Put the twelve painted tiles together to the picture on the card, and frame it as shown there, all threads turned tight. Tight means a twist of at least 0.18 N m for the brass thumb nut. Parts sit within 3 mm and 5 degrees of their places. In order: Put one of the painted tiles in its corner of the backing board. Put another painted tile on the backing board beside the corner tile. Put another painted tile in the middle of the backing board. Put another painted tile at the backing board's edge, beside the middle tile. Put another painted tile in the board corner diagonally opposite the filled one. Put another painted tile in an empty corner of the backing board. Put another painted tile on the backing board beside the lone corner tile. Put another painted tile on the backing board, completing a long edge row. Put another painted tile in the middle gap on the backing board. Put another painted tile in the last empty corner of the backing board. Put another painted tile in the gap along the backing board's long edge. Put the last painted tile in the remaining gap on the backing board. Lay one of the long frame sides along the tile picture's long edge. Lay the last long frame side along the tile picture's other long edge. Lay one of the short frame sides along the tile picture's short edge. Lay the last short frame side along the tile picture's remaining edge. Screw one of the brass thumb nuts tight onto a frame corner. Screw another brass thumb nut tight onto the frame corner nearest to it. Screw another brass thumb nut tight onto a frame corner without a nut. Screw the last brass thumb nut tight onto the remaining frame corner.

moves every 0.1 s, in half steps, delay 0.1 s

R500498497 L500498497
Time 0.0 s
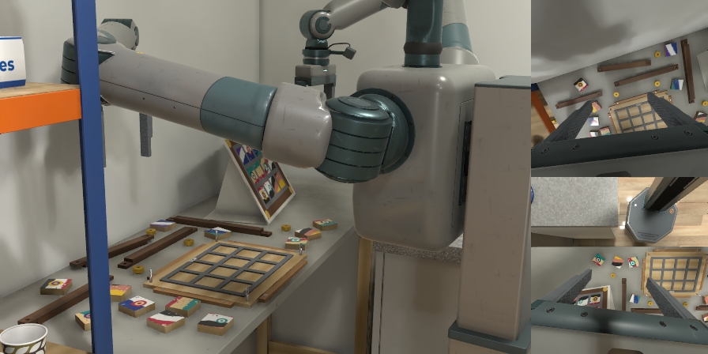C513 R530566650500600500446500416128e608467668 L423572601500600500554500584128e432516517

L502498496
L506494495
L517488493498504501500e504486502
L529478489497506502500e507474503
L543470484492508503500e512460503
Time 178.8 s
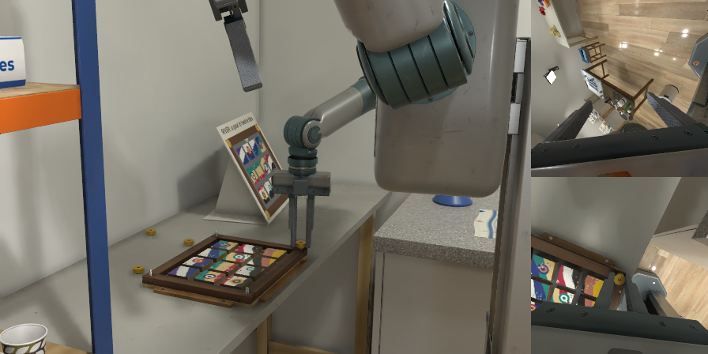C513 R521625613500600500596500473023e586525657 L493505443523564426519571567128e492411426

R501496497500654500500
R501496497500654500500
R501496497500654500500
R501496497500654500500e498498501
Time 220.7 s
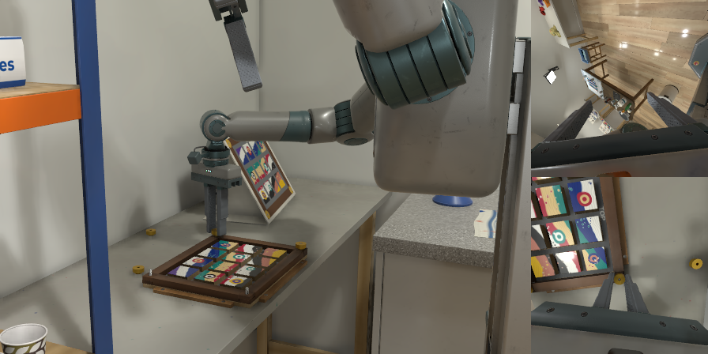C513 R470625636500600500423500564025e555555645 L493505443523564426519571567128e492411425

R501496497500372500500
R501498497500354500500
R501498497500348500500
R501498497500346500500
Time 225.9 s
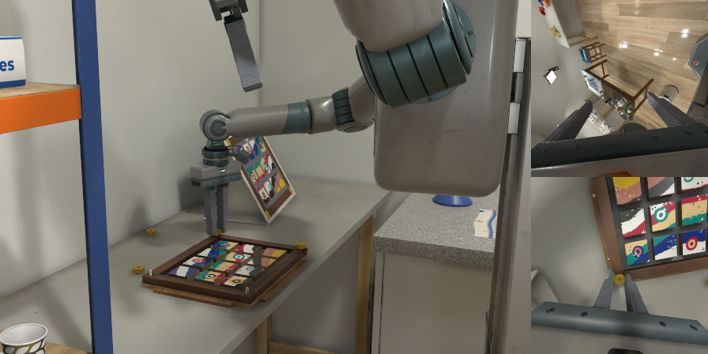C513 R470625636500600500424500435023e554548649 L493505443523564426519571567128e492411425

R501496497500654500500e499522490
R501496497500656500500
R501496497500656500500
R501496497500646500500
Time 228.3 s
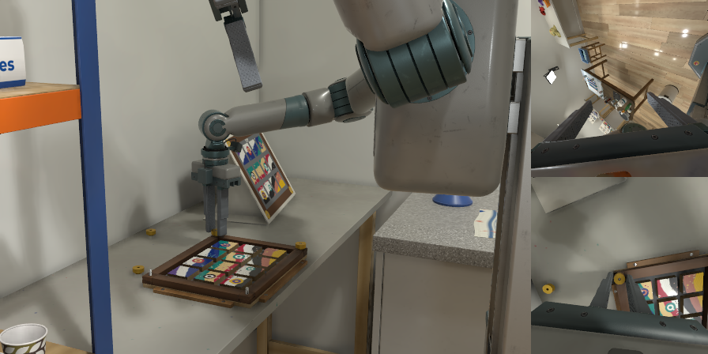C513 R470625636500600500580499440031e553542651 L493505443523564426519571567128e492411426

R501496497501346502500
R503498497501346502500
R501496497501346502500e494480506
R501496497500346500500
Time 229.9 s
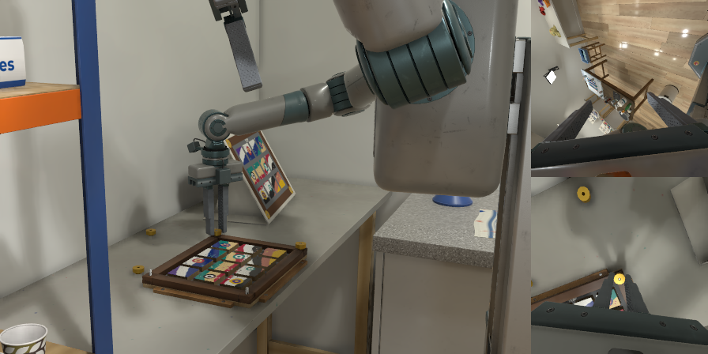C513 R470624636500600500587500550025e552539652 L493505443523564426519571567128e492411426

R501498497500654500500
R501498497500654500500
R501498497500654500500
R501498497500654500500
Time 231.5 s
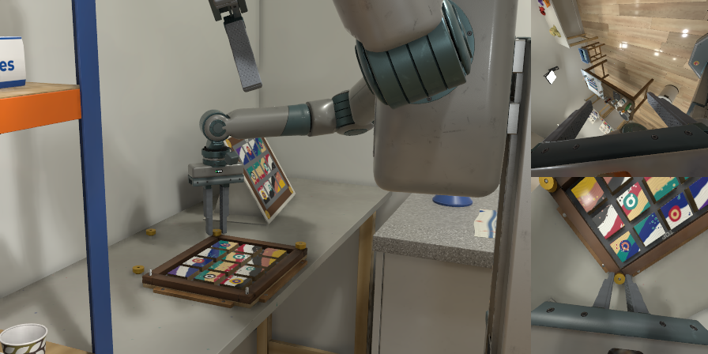C513 R470625637500600500404500471025e554550648 L493505443523564426519571567128e492411425

R501496497500654500500
R501498497500470500500
R501498497
hold
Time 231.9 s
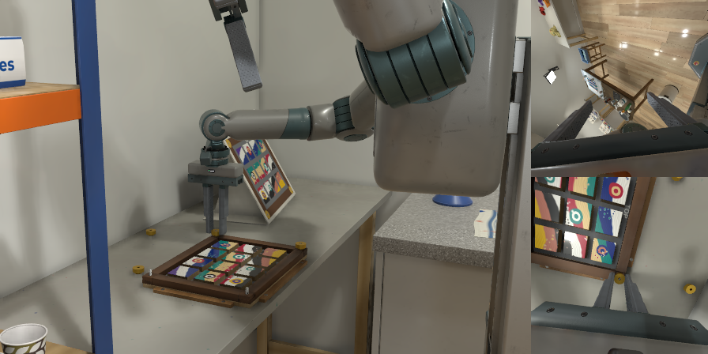C513 R470624637500600500404500529024e554553646 L493505443523564426519571567128e492411426

hold
hold
R501498497500510500500
R501498497500536500500
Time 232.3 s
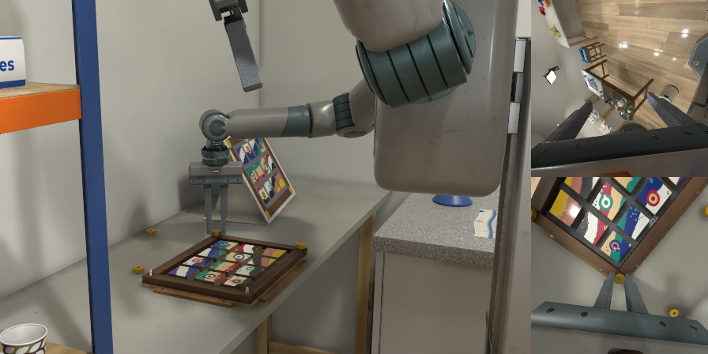C513 R470624637500600500400500491023e554551647 L493505443523564426519571567128e492411426

R501498497500560500500
R501498497500574500500
R501498497500576500500
R501498497500570500500
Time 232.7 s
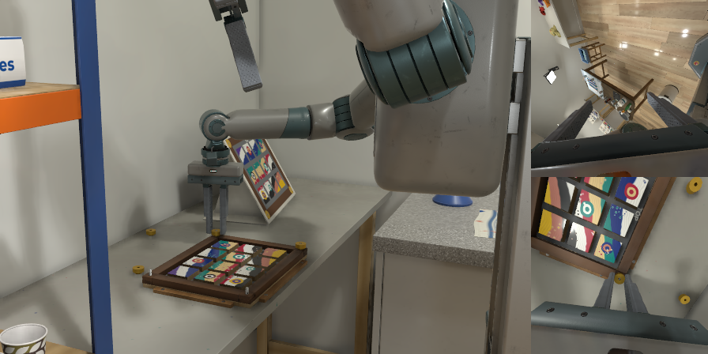C513 R470624637500600500402500522023e554553647 L493505443523564426519571567128e492411426

R501498497500548500500
R501498497501528502500
hold
R501498497500496500500
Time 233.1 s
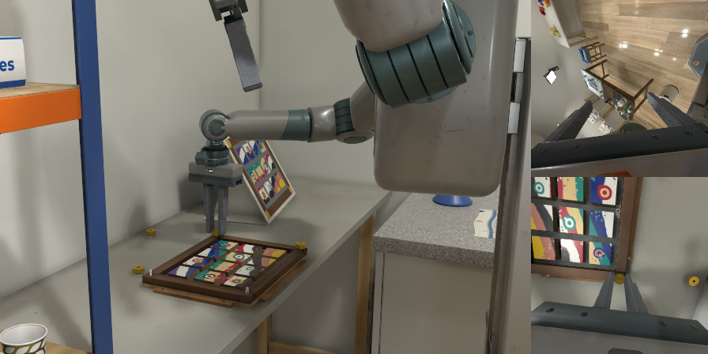C513 R470624636500600500411500545023e555554646 L493505443523564426519571567128e492411426

hold
hold
hold
hold
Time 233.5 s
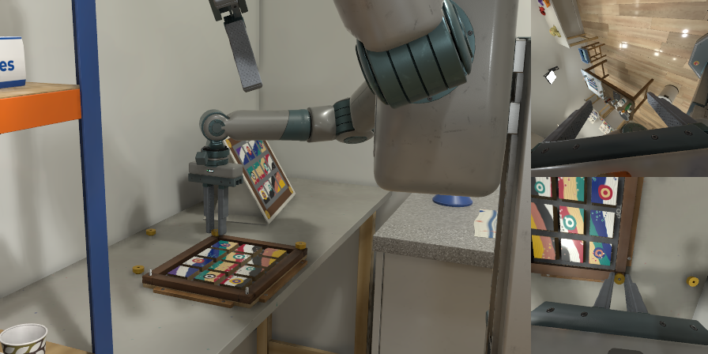C513 R470624636500600500410500544023e555554646 L493505443523564426519571567128e492411426

R501498497500498500511
hold
hold
R501496497
R501484497
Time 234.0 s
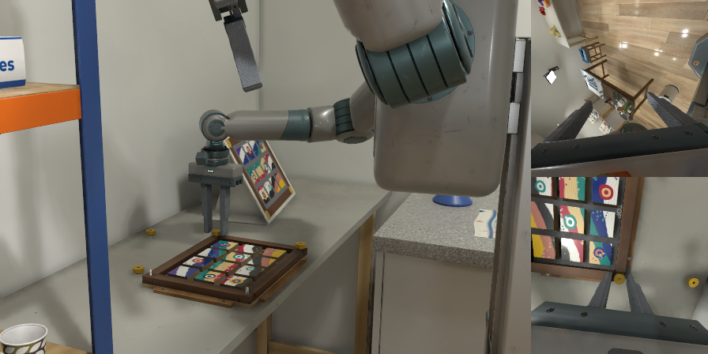C513 R470625636500600500410500543034e554554646 L493505443523564426519571567128e492411426

R501462497
R487450504501482502500
R458460518501442504500
R430476530502406506500e438474498
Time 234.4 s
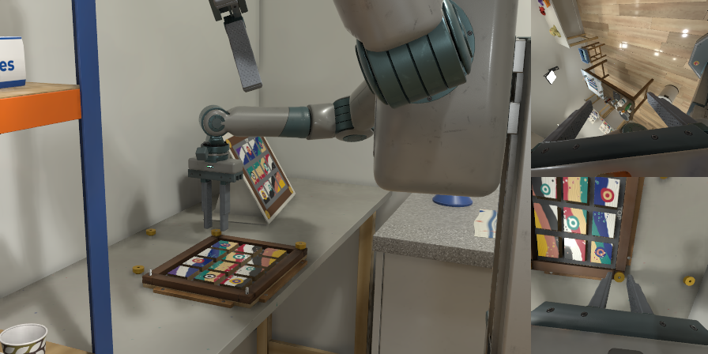C513 R469621637500600500409500541034e554553646 L493505443523564426519571567128e492411426

R411490536504384505500e423472492
R404496541504376507506e418470489
R403496539506372506500e417470484
R406496540507372508500e415474480
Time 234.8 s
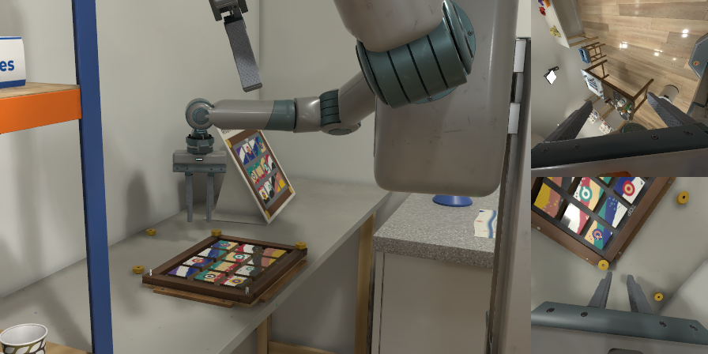C513 R457618642497600500401497487041e544549646 L493505443523564426519571567128e492411426

R406494540509372508500e415476474
R408496541509376508500e413478468
R408500539511378507500
R407506537511380509500
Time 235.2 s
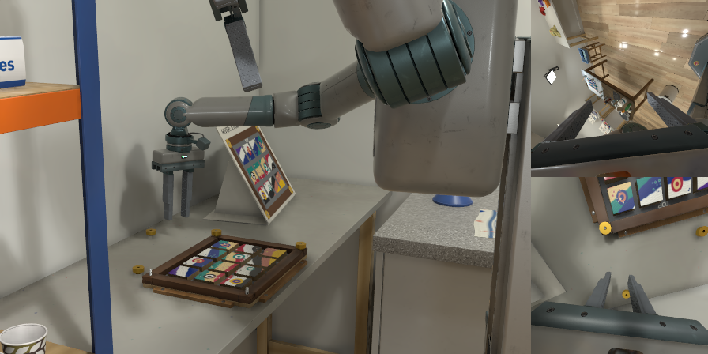C513 R444618648494600500427496432040e531545642 L493505443523564426519571567128e492411426

R418514534511392507500
R442524523510420505500
R465528514508450504500
R485526505
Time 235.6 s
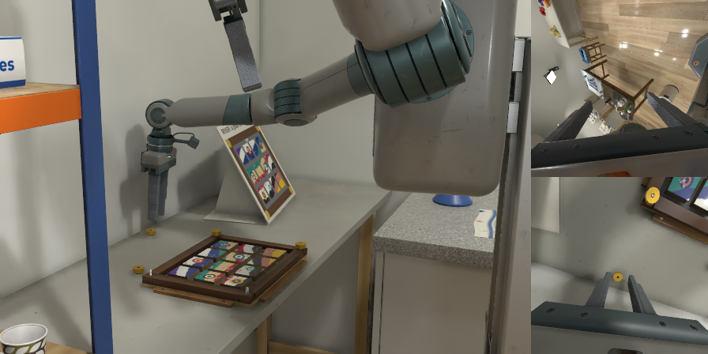C513 R428621654491600499486498401040e517542635 L493505443523564426519571567128e492411426

R496518501
R502510499503496501500
R501504497
hold
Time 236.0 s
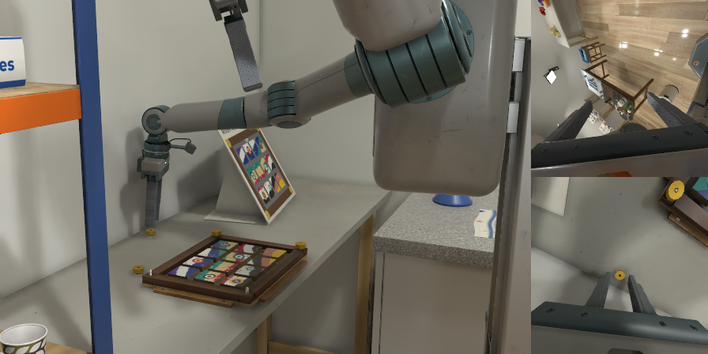C513 R426624655490599500496500400040e515543633 L493505443523564426519571567128e492411426

hold
R501498497
hold
hold
hold
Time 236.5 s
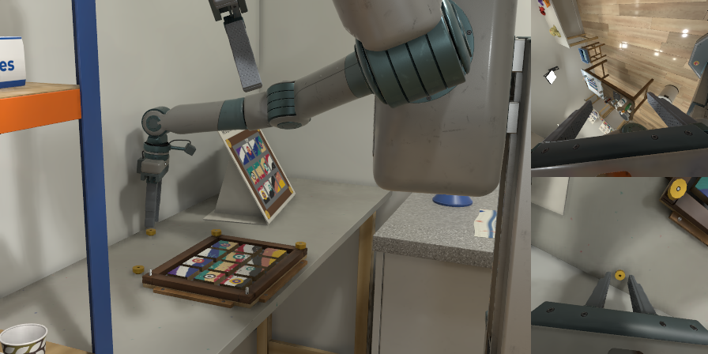C513 R426625656490599500497500400040e515544633 L493505443523564426519571567128e492411426

R501512496
R501526496
R500534494
R499530496
R499518496501502502500
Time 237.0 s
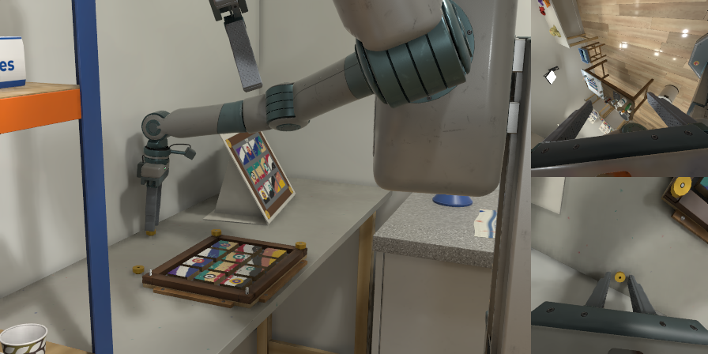C513 R426628655490599500497500400040e514545631 L493505443523564426519571567128e492411426

R501508497501502502460
hold
hold
hold
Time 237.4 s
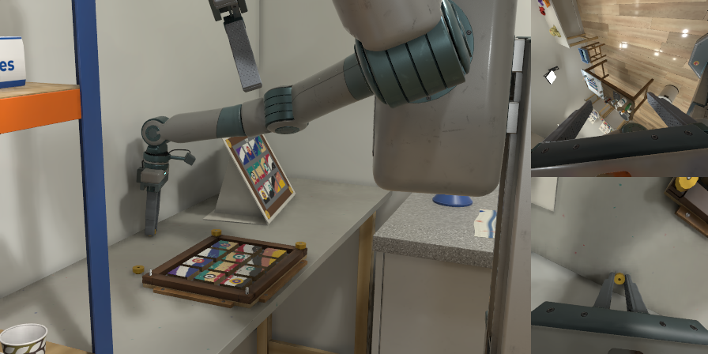C513 R426631655489599500496500400023e513546630 L493505443523564426519571567128e492411426

R503494497
R505476496
R506454494502494499500
R512428473504470499500
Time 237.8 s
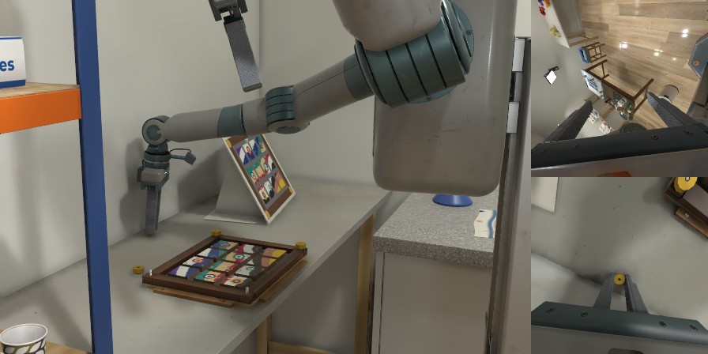C513 R426630655489599501496500400023e514546631 L493505443523564426519571567128e492411426

R520416447505438496500e527468535
R525430418508402493500e525472530
R526454396509376491500e515480518
R526478384511360490500e503490508
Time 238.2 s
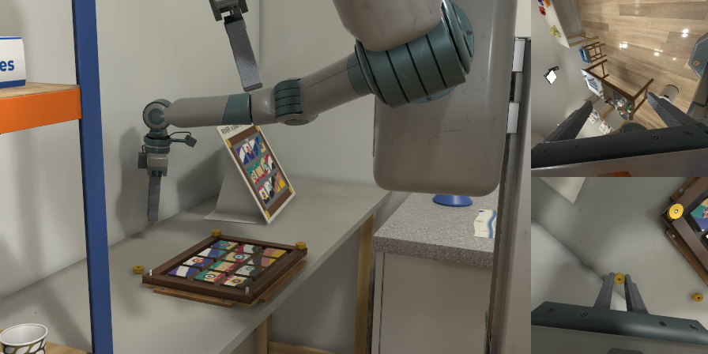C513 R428618647490600501530504405023e519542636 L494505443523564426519571567128e492411426

R527490379511354488500
R526496377509352489500
R526496375506350487500
R526496377504350488500
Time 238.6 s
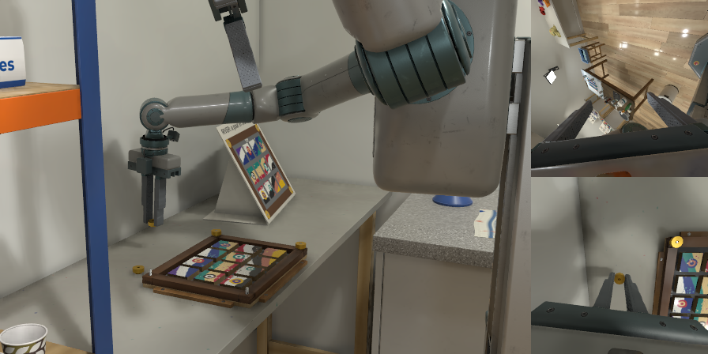C513 R432617631495600502584505446023e520541638 L493505443523564426519571567128e492411426

R526496377503352489500
R527496379503352489500e468492481
R527498379500352487500e463490477
R526496377498350488500
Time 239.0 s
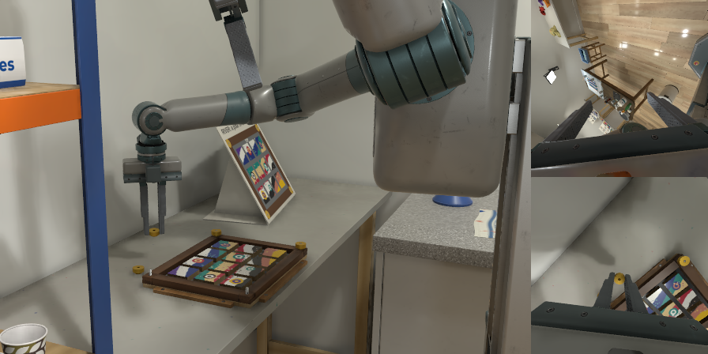C513 R436617610500600503594499535023e517540636 L493505443523564426519571567128e492411426

R526496377496350487500
R526496377496352487500
R525496380493352485500
R525496386493360485500
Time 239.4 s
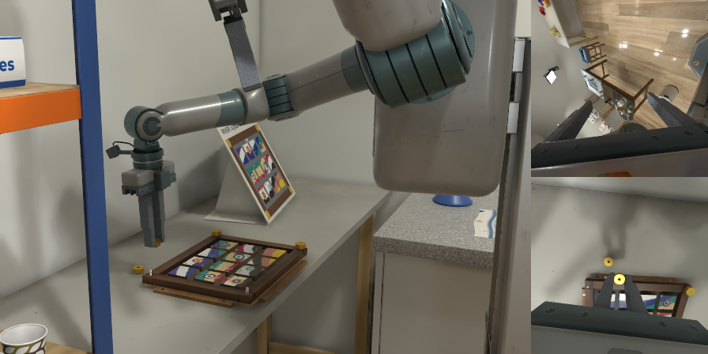C513 R440617591505600503538495592023e511539632 L493505443523564426519571567128e492411426

R522498396492370488500
R518496416492396490500
R515498438493422492500
R511502463496454495500
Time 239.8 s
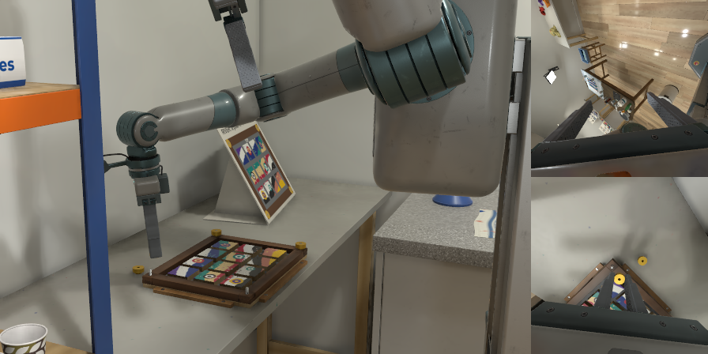C513 R443617576509600504477498597023e503538625 L493505443523564426519571567128e492411426

R506508481
R504508492
hold
hold
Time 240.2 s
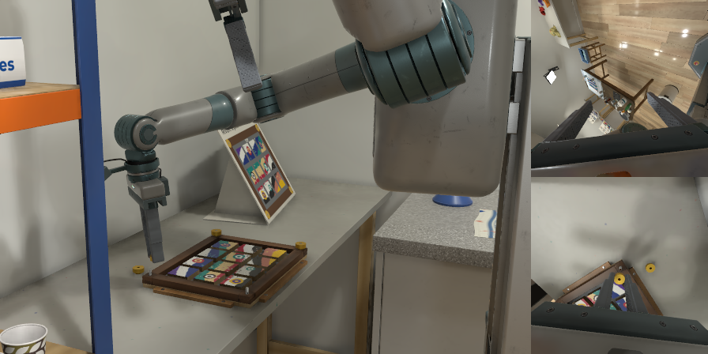C513 R444618572510599505458500591023e501539623 L493505443523564426519571567128e492411426

hold
hold
R491502492
R481506487
R477508487
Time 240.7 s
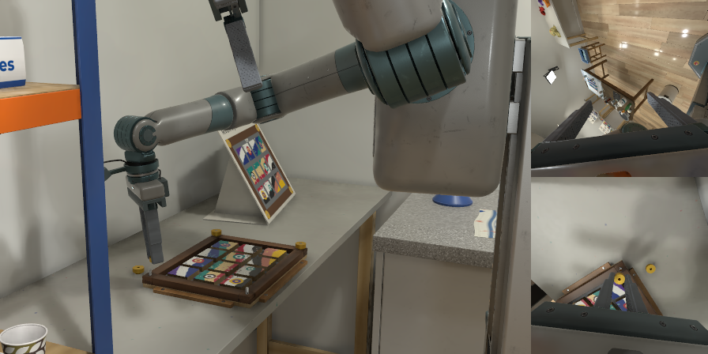C513 R443618571510599505458500591023e501539623 L493505443523564426519571567128e492411426

R482510489501498502500
R489510493
R497512497
R499512498
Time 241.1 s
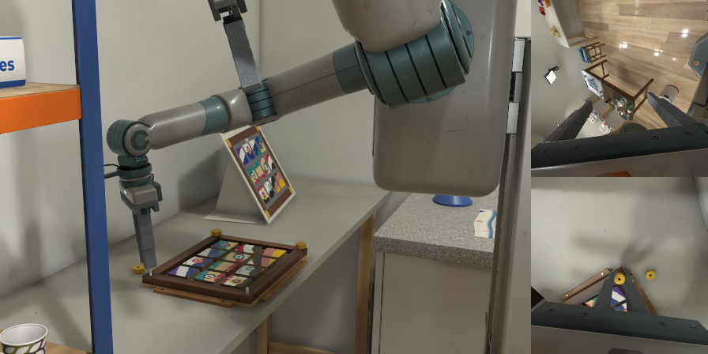C513 R440620570510599505457500590023e499540620 L493505443523564426519571568128e492411426

R502512499
R501514497
R501518497
R502520499
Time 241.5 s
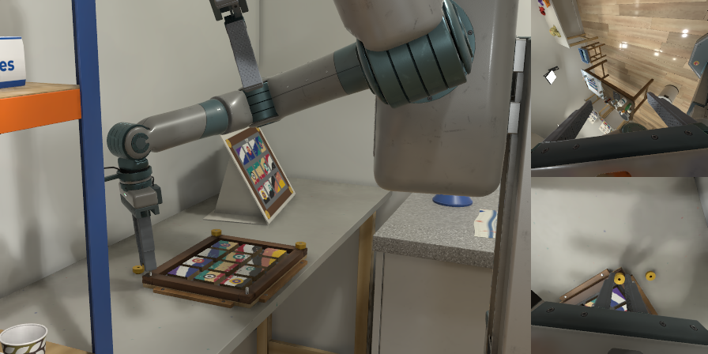C513 R440621570509599505457499590023e499541619 L494505443523564426519571568128e492411426

hold
hold
hold
R504514501
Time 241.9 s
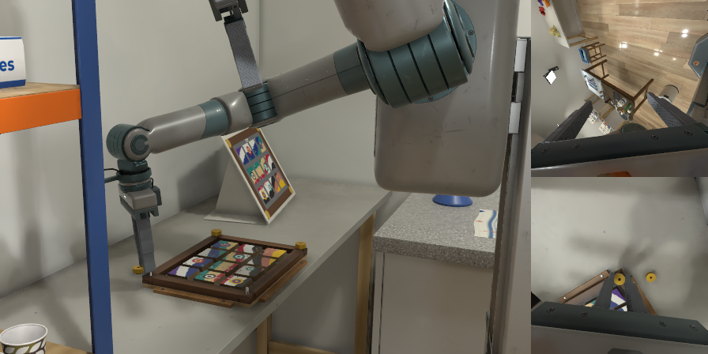C513 R439622570509599505457499590024e499541619 L493505443523564426519571568128e492411426

hold
R504512501
R504506501
R504500501
R506500500
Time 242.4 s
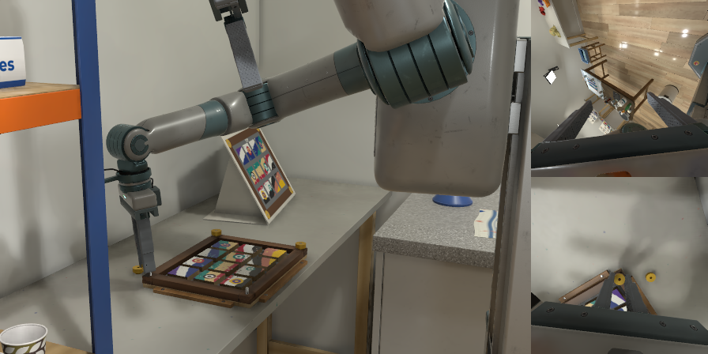C513 R439622570509599505457499590023e499541619 L493505443523564426519571568128e492411426

hold
R504502499
R502504499
R503504501
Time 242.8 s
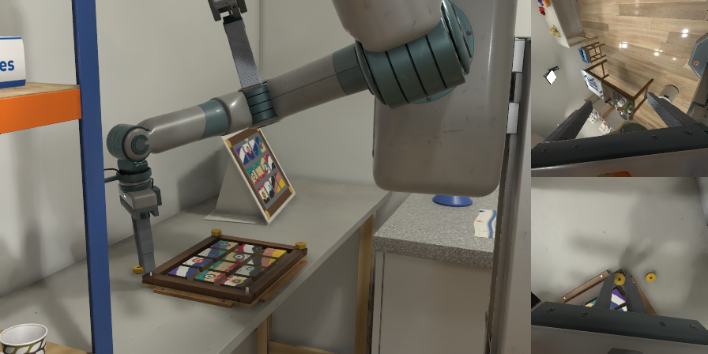C513 R439622570509599505457500590023e499541619 L493505443523564426519571567128e492411426

R505504503
hold
R504506501
hold
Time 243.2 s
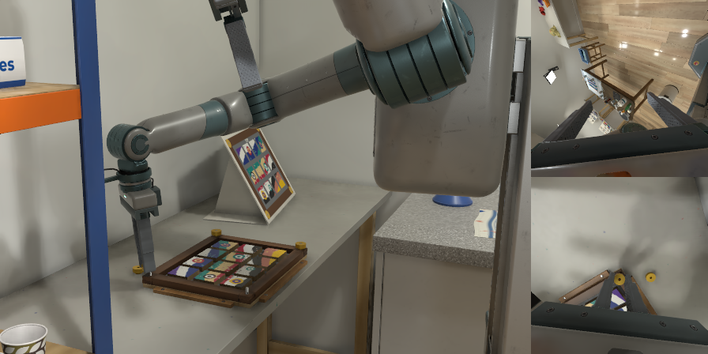C513 R439622570509599505457500590023e499541619 L493505443523564426519571568128e492411426

R507504502
R508504499
R508506497
hold
R505506496499498498500
R504504494
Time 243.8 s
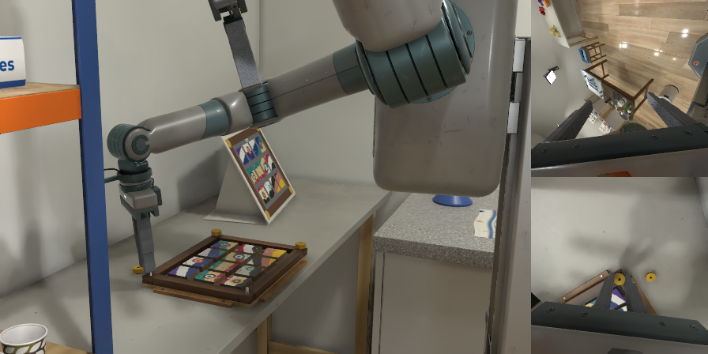C513 R439622570509599505457499590023e499541619 L493505443523564426519571567128e492411426

hold
R504504492
R502506493
R500504494
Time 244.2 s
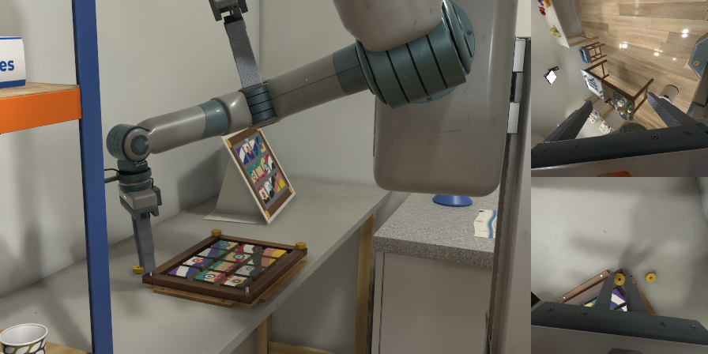C513 R439622570509599505456499590023e499541619 L493505443523564426519571567128e492411426

R499504496
hold
hold
R501504502
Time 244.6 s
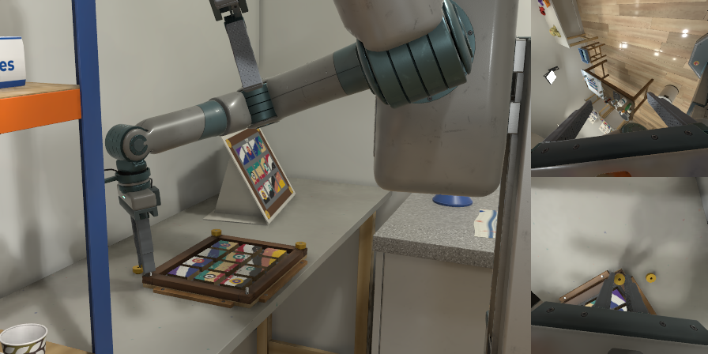C513 R439622569510599505456500590023e498541618 L493505443523564426519571567128e492411426

R502504506
R503504508
R505504509
hold
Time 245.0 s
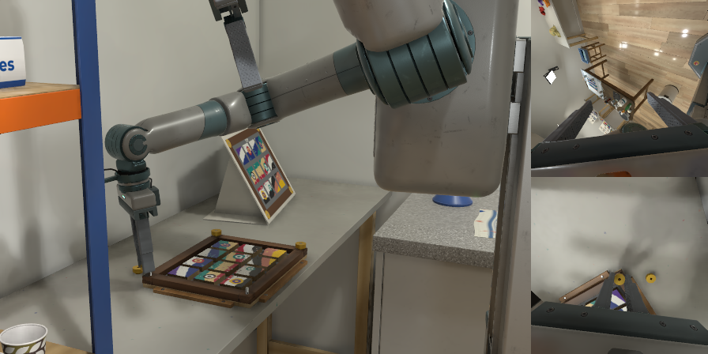C513 R439622569510599504456500590023e498541619 L493505443523564426519571568128e492411426

R508506510
R509506509
R513506508
R513504506
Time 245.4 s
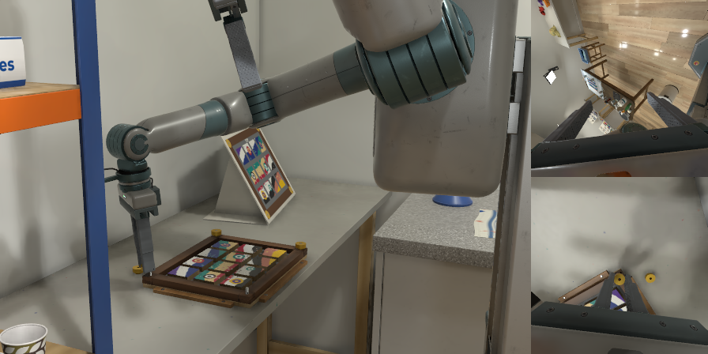C513 R439622570509600504456500590023e499541619 L493505443523564426519571568128e492411426

R511506503
R511506501
R502502499
hold
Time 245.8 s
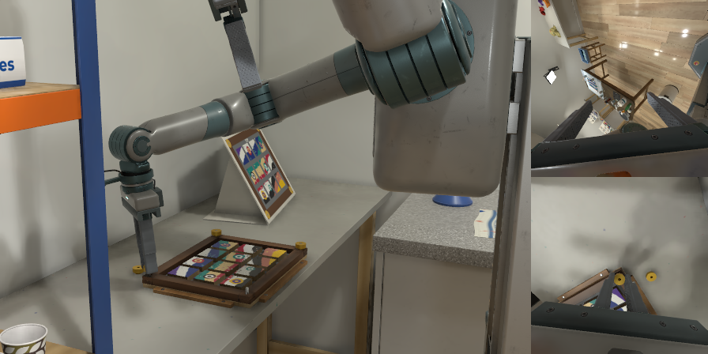C513 R440623570509599504456500590023e500542620 L493505443523564426519571567128e492411426

R500502500500500500500
R500504500499500503500
R500506500
R500506500
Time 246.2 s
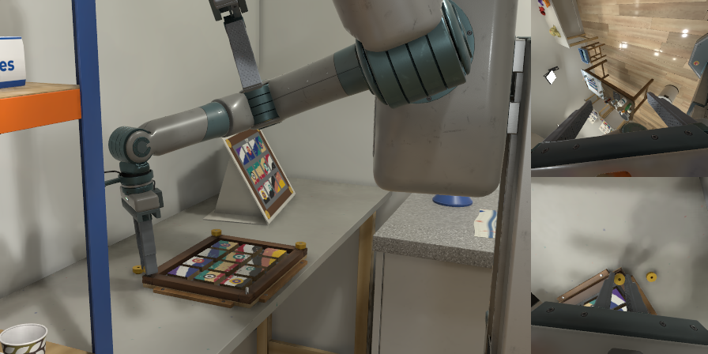C513 R440624570509599504456500590023e500542620 L493505443523564426519571568128e492411426

R500508500499500503500
R501508497
R501510497
R501508497498502501500
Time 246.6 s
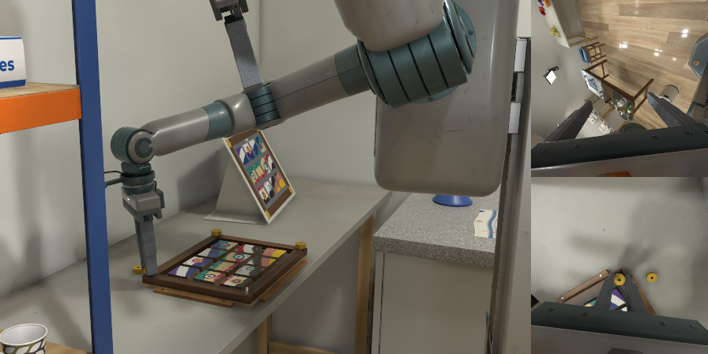C513 R440624570508600504456500590023e500542620 L494505443523564426519571568128e492411426

hold
R501506497498500501500
R502506499
R502498499500500500500
hold
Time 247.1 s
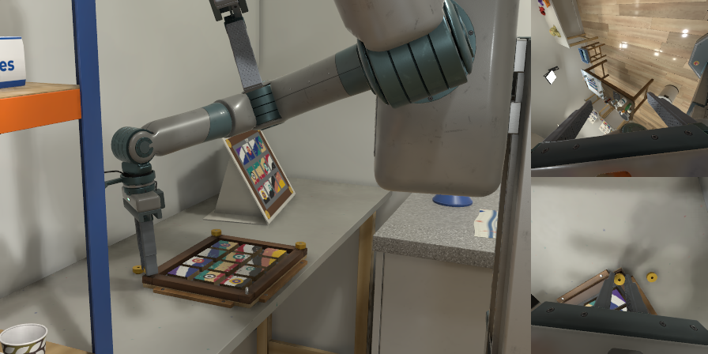C513 R440624570508600503457501590023e501542620 L493505443523564426519571567128e492411426

hold
hold
hold
hold
R500498500502500499500
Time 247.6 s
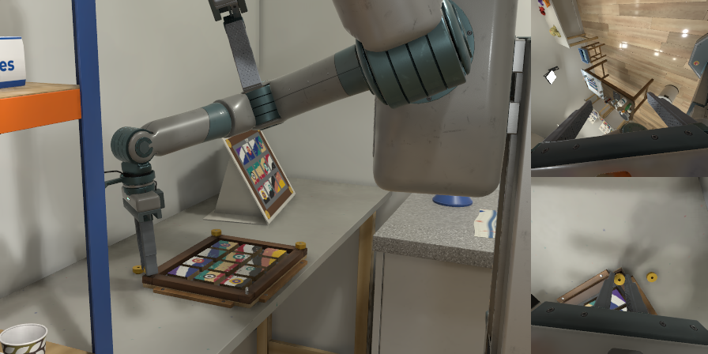C513 R440624570508600503457501590023e501542621 L493505443523564426519571567128e492411426

R502500499504500499500
hold
hold
hold
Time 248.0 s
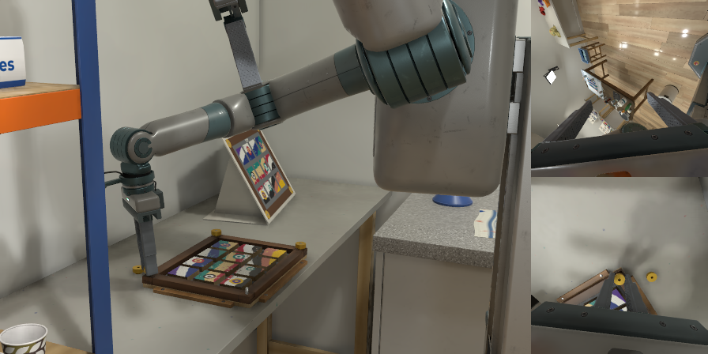C513 R440624570509600504457500590023e500542620 L493505443523564426519571568128e492411426

R502500499501500497511
hold
hold
hold
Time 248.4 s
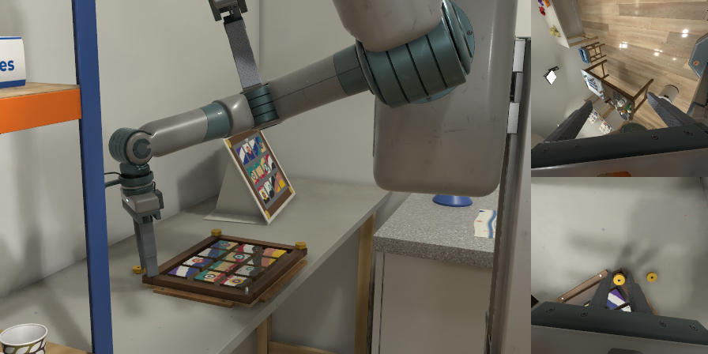C513 R440624571510599505457500590034e500542620 L493505443523564426519571567128e492411426

R502498499501500502500
R502498499498500507500
R502500499494500513500
R502500499492500515500
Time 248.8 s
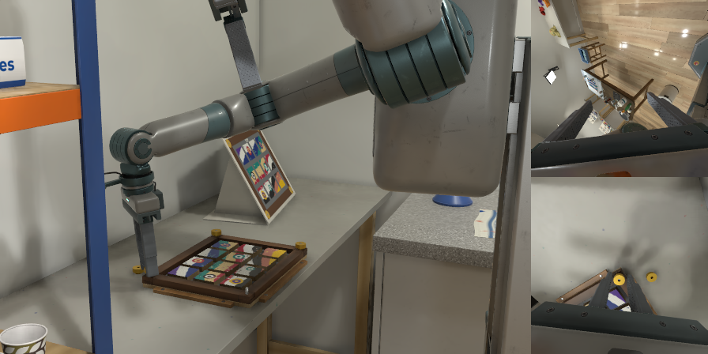C513 R440624570508600504457500590034e500542620 L493505443523564426519571568128e492411426

R500500500492506515466
R501498497496534512500
R501498497498570507500
R500498500499608503500
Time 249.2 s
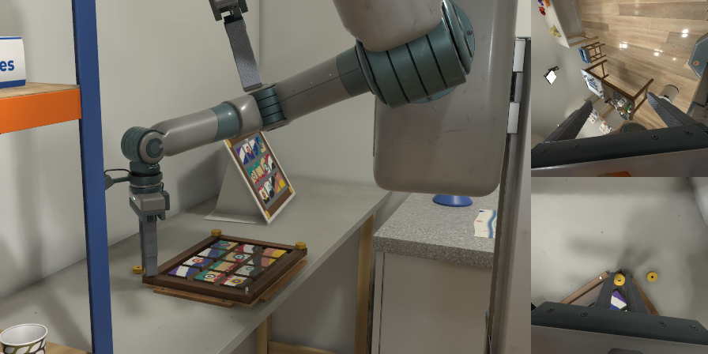C513 R440625570501600501465500594023e504544624 L493505443523564426519571567128e492411426

R502498499501636502500
R502498499501652502500
R502498499501658502500
R501498497500660500500
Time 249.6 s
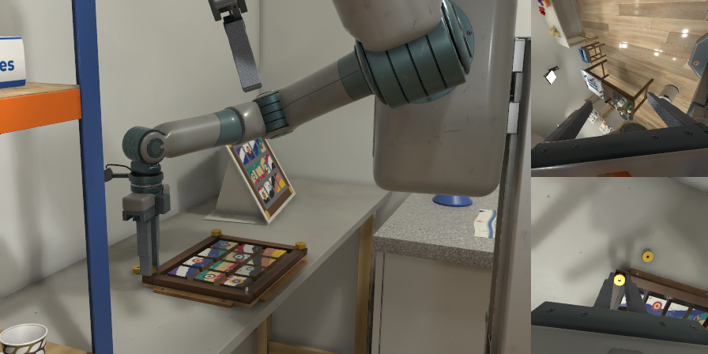C513 R440625571500600500536500593023e506548623 L493505443523564426519571567128e492411426

R501498497500662500500
R501498497500662500500
R501498497500662500500
R501498497500662500500
